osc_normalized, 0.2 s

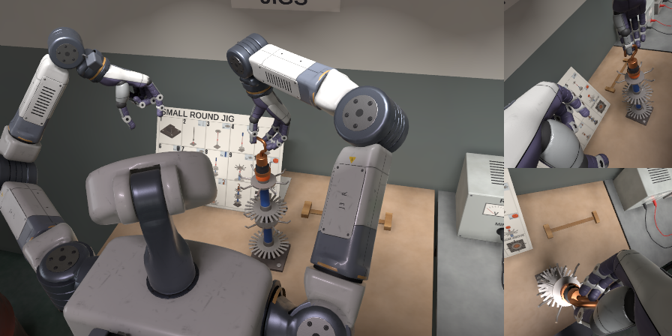R 524 5 405, -23 35 -91, 50 -75 -42, 14, tips 15 32 125, 21 61 125, 3 61 125, -13 62 121, -28 64 110. L 456 253 479, -15 -21 -97, -80 60 0, 36, tips 15 -12 125, 15 -82 125, 7 -44 74, -10 -41 66, -21 -39 60. Base. Camera -361 -301 1075, 73 27 -63, 29 -95 -8

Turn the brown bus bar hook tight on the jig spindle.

[0.002, -0.022, 0.004, 0.005, -0.003, -0.547, 0.77, 0.009, 0.010, -0.002, 0.000, 0.000, 0.000, 0.000, 0.000, 0.000, 0.000, 0.000, 0.000, 0.000, 0.000, 0.000, 0.000, 0.000, 0.000, 0.000, 0.000, 0.000, 0.24, 0.000, 0.000, 0.000, 0.000, 0.000, 0.000, 0.000, 0.000, 0.000, 0.000, 0.000, 0.000, 0.000, 0.000, 0.000, 0.000, 0.000, 0.000]
